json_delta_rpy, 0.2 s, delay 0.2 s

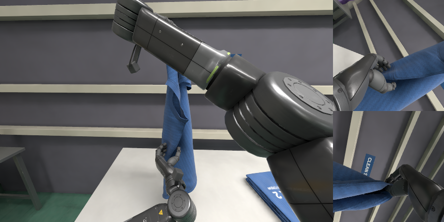R 581 8 832, 64 -76 -10, 73 57 37, 0, tips 14 42 124, 22 50 126, 4 50 127, -12 47 122, -28 49 109. L 551 9 410, 92 -33 19, -34 -94 0, 46, tips 15 -16 124, 21 -78 125, 4 -77 125, -12 -78 121, -27 -80 109. Base. Head 3 17. Camera 86 6 723, 95 5 -30, 5 -100 0

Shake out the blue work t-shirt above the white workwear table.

{"left": {"position": {"x": 5.9, "y": -1.5, "z": -2.0}}}
